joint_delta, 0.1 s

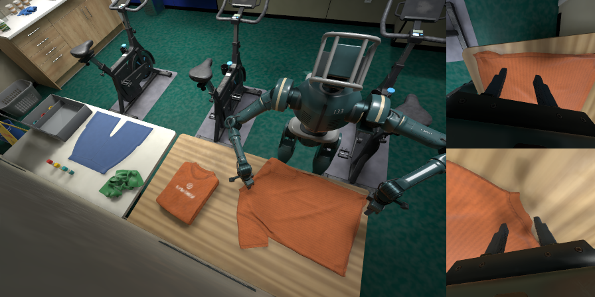R joints 39 48 -54 96 58 -87 -106, 441 -280 848, 0 0 -100, -59 -80 0, 51. L joints 82 78 -99 119 -105 73 -65, 377 354 949, 9 3 -100, 94 -32 8, 53. Torso joints 470. Base. Camera 881 -66 2079, -43 -31 -85, -41 90 -13

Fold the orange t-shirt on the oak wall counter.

R505499490496501506448500 L485537499547494508590500 B500500500
